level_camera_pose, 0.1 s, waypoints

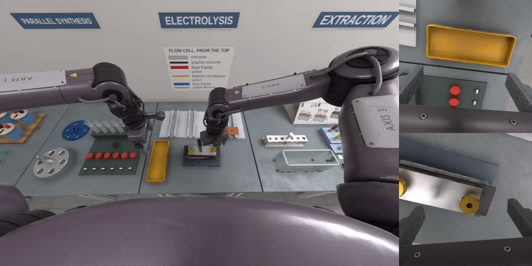R 62 574 292, 0 100 0, 95 0 31, 110. L -213 487 275, 0 100 0, 6 0 -100, 110. Base. Head 0 57. Camera 1544, 0 84 54, 100 0 0
R516643323500600500595500531110 L447622319500600500506500400110 B500500500 E500500

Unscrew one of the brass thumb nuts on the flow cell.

R517648322500600499595500532070 E503495
